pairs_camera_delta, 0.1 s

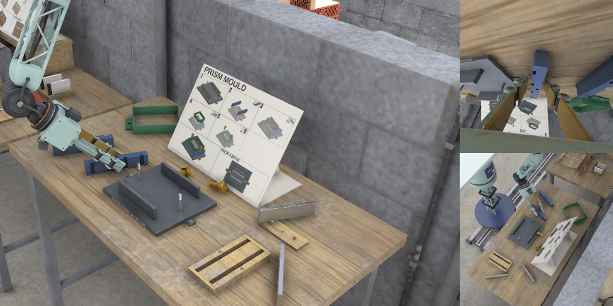R -353 18 1622, 63 48 61, -37 -50 78, 50. Base. Camera 912, 5 -85 -52

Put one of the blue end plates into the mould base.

position x=+0 y=+0 z=-1 grip=-40 | base forward=+0 left=+0 turn_left=+0.0
